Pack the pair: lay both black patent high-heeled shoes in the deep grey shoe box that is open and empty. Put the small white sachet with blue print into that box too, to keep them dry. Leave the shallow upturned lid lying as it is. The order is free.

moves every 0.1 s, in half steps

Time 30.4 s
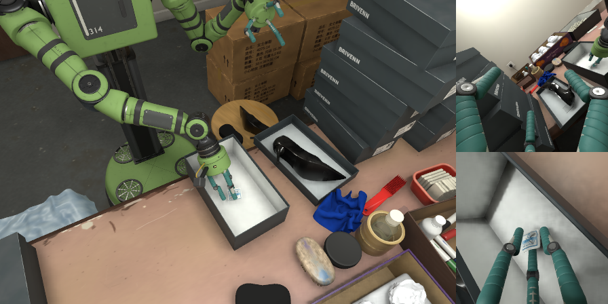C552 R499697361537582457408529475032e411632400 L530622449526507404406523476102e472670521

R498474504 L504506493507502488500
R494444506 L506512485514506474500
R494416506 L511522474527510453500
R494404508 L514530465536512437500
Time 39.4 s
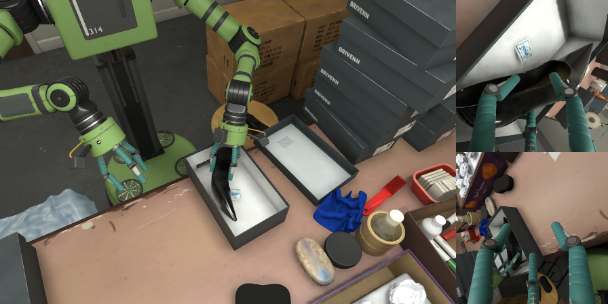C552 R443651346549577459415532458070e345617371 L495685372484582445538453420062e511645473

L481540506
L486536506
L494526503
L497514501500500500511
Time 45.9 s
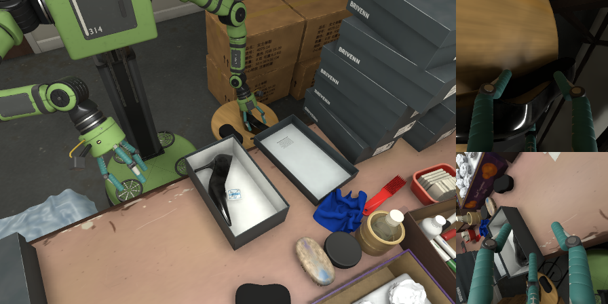C552 R443651346549577459415532458070e345617371 L532764492539584462587453486074e502648527

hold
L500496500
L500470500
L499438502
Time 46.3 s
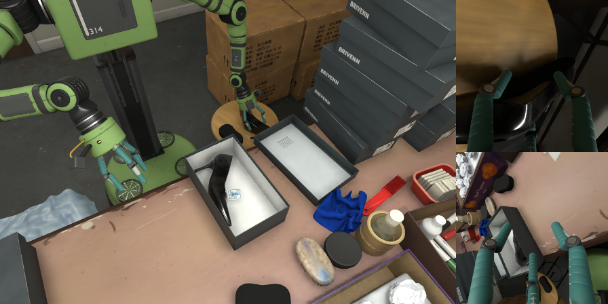C552 R443651346549577459415532458070e345617371 L532762492539584462587453486074e503647528

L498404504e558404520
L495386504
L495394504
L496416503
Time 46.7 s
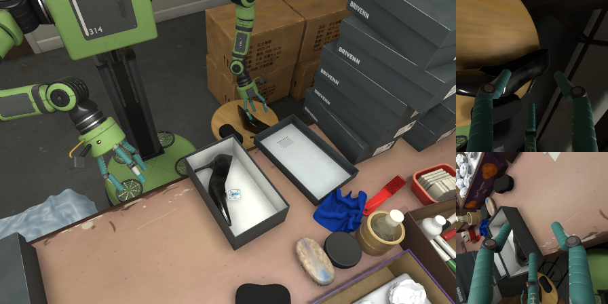C552 R443651346549577459415532458070e345617371 L531745493539584462587453486076e513631530

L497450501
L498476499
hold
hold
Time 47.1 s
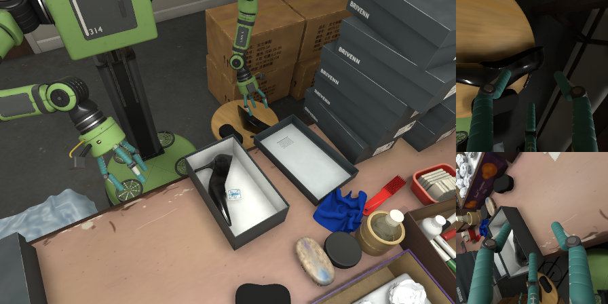C552 R443651346549577459415532458070e345617371 L531740493539584462587453486076e515624530

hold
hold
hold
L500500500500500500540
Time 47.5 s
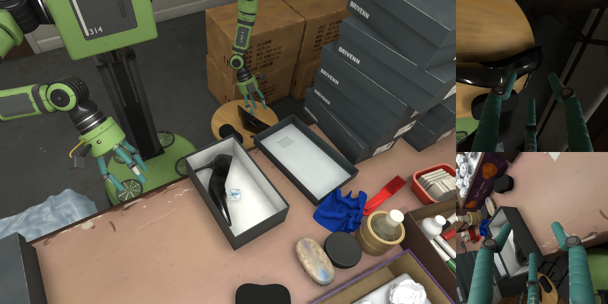C552 R443651346549577459415532458070e345617371 L531740493539584462587453486058e515624531

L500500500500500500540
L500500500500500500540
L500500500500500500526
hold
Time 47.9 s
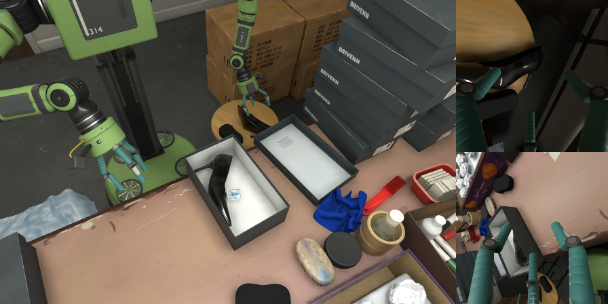C552 R443651346549577459415532458070e345617371 L531740493539584462587453486102e515624531

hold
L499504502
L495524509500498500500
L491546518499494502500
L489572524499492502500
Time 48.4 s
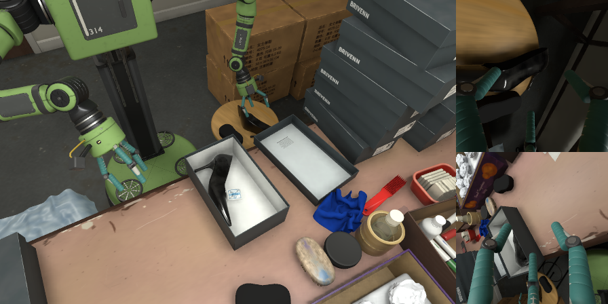C552 R443651346549577459415532458070e345617371 L530745494539584462588453488102e514627531

L492586523499492502500
L497588514499494502500
L505580503500494500500
L512566495
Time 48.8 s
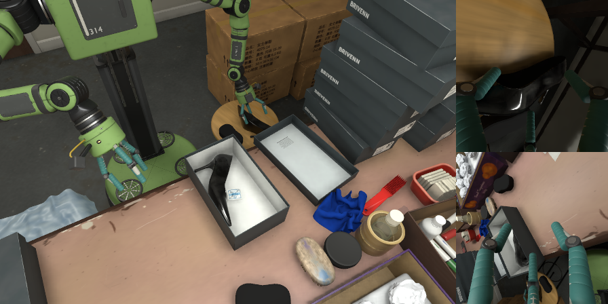C552 R443651346549577459415532458070e345617371 L530759496540584463588454491102e506641531

L512554490502498501493
L508534489
L501518489
L498506492
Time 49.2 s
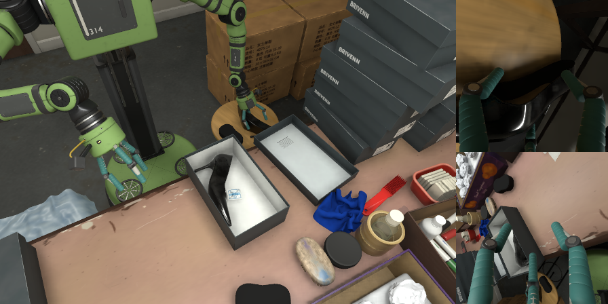C552 R443651346549577459415532458070e345617371 L531764495540584463588454491095e502648528

hold
hold
L500500500500500500462
hold
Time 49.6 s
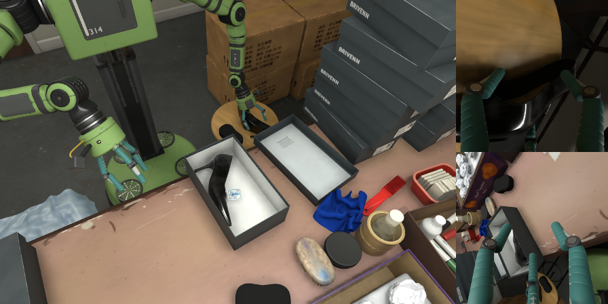C552 R443651346549577459415532458070e345617371 L531765494540584464589454491085e502648528

hold
hold
L500494500
L499470502
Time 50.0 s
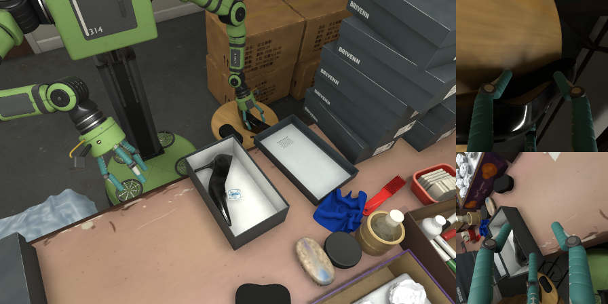C552 R443651346549577459415532458070e345617371 L531764494540584464589454491074e502648528

L499438502
L498404504
L496386503
L494392503
